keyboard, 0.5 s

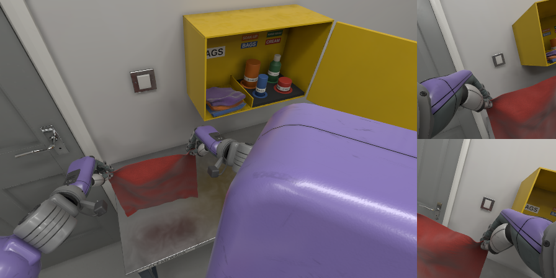R -41 494 454, -49 83 27, -35 -47 81, 0, tips 14 40 125, 22 50 125, 6 49 125, -13 47 122. L -263 498 362, 17 83 53, 33 46 -82, 0, tips 17 -44 124, 22 -56 127, 4 -47 125, -13 -47 121. Base. Camera 824, 1 70 71, 100 -2 0

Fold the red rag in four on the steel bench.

R> a1 w1 L> a1 r2
